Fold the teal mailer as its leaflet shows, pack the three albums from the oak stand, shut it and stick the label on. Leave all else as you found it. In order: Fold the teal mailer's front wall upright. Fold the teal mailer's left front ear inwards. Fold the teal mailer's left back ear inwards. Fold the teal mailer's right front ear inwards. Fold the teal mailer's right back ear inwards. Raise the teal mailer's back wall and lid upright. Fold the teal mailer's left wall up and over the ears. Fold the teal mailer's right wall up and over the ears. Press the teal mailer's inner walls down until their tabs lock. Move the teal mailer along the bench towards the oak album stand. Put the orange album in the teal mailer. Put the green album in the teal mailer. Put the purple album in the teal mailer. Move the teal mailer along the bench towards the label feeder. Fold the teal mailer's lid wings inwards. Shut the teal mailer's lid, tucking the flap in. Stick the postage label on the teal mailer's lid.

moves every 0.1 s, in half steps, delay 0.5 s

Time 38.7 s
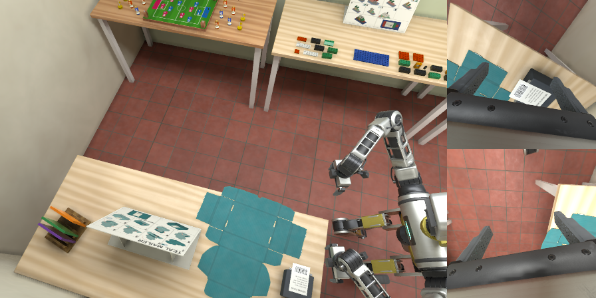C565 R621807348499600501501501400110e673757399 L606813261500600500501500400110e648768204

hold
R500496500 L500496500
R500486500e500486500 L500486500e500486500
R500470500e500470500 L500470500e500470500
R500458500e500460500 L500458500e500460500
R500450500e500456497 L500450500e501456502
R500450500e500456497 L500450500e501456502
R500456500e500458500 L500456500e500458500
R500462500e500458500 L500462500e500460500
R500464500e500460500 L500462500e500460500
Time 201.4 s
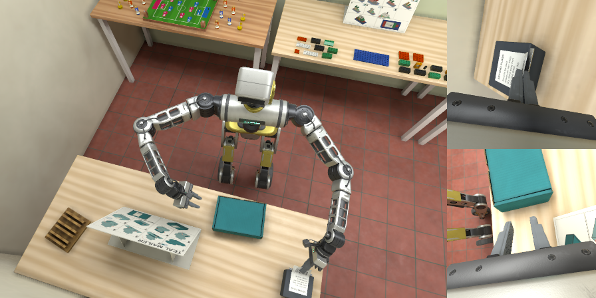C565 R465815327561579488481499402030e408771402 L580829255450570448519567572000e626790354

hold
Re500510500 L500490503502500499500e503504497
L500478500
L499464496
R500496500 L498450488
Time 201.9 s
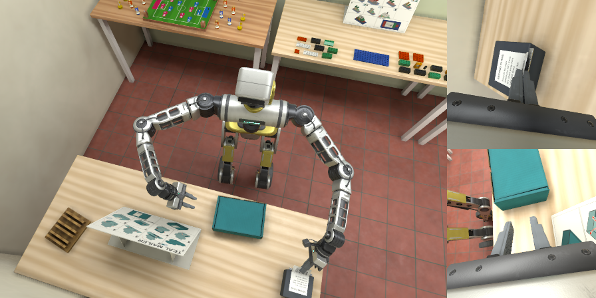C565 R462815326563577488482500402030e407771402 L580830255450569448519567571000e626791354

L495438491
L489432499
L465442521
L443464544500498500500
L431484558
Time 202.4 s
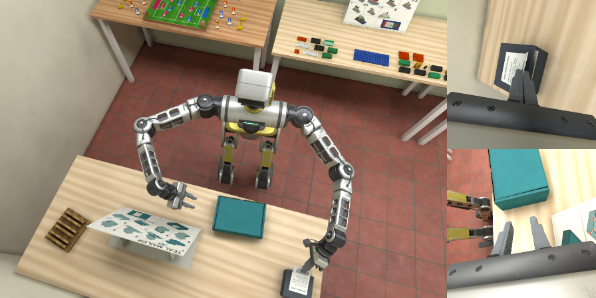C565 R462815326563577488482500402030e407773402 L580824255451570448520567572000e626790353

L427496562501498502500
L425500563501498502500
L425502563500498500500
L425502563502498499500
L425502563503498500500
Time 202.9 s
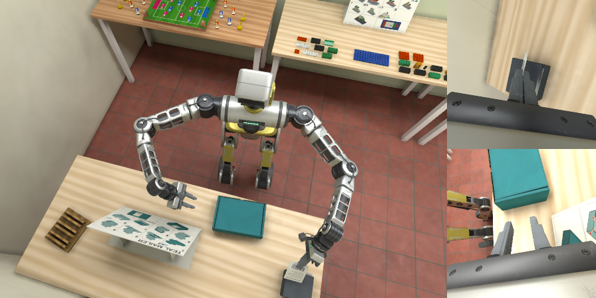C565 R462815326563577488482500402030e407772402 L571810260451570448519567572000e627784352

L425500563501496502500
L425502563
L425500563
L425500563503498500500
L425500563
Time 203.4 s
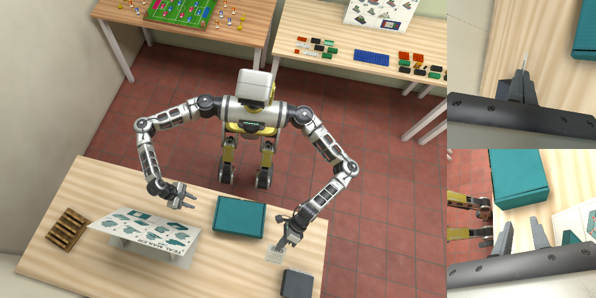C565 R462815326563577488482500402030e407772402 L548810279452570447517566573000e629785354

L425500563500498500500
L425500563500498500500
L428500561500498500500
L439502552500498500500
L452500539e455496485
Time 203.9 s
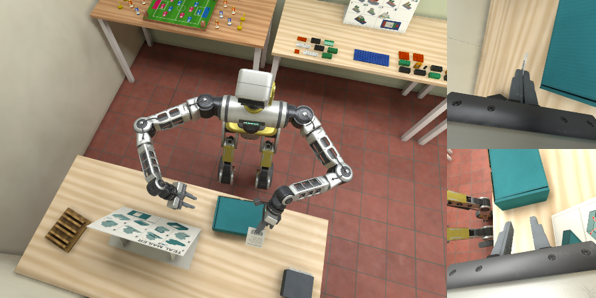C565 R462815326563577488482500402030e407772402 L530810295454571447516566574000e623787350

L472500523
hold
hold
hold
L500500500500498500500
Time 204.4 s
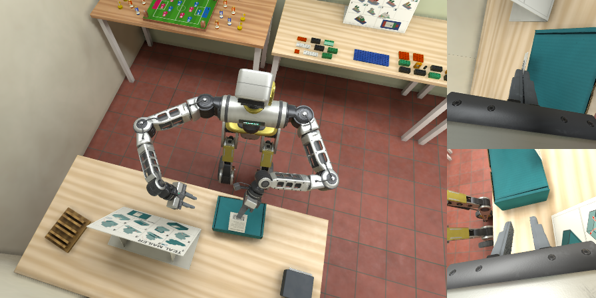C565 R462815326563577488482500402030e407772402 L510810312455571446514566574000e605788343

L501502502
L502504512
L502508519500498500500
L503516516
L502522512
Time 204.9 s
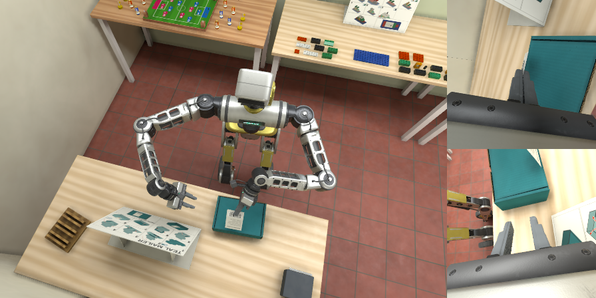C565 R462815326563577488482500402030e407772402 L509810312455571445514566574000e604788343

L503524516
L503526526
L505532529
L504536527
L503538523
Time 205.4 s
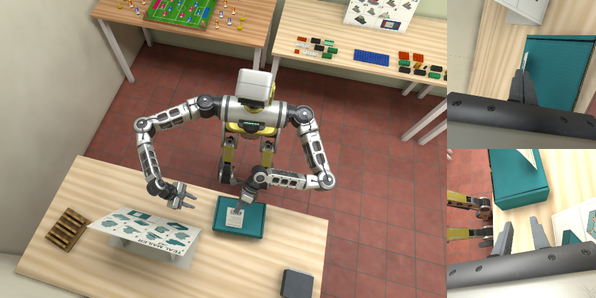C565 R462815326563577488482500402030e407772402 L510813316456571445513566574000e605790343

L502540519
L502536512
L501530507
L503522503
L502514499
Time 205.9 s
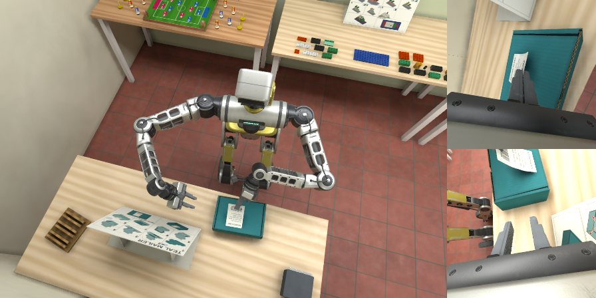C565 R462815326563577488482500402030e407772402 L511821322456570445513566574000e606794345

L500508500
hold
hold
hold
hold
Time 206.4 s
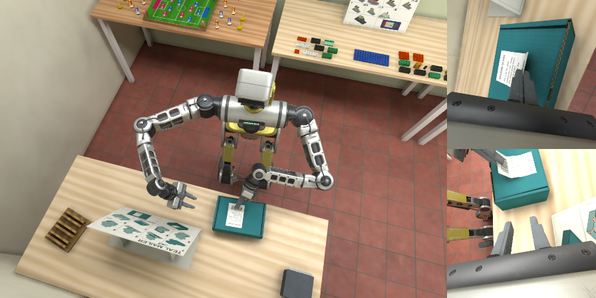C565 R462815326563577488482500402030e407772402 L511829325456571445513566574000e607799347

L500498500
L500496500
hold
hold
hold
L500500503502500499514
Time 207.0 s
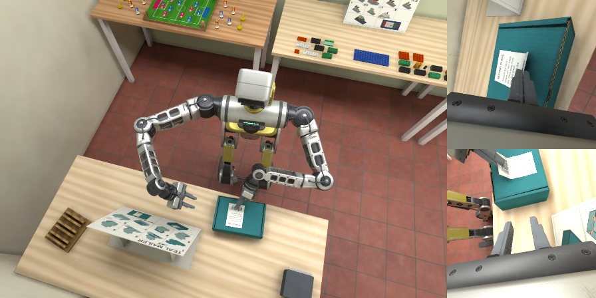C565 R462815326563577488482500402030e407772402 L511830325456571445513566574000e607800347

hold
L500500500
hold
L501492504500500500508
L503478513
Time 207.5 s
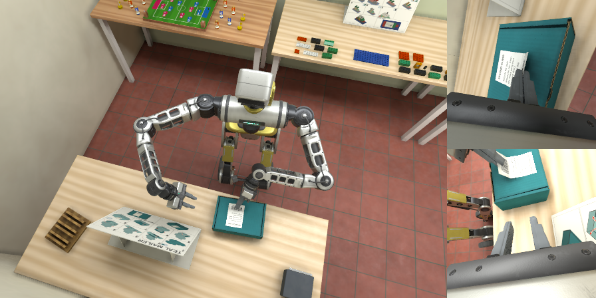C565 R462815326563577488482500402030e407772402 L511829325456571445513566574002e607799347

L505470525504500499500
L506470539514500499500
L506476539520500496478
L504488527523500497500
L494512499
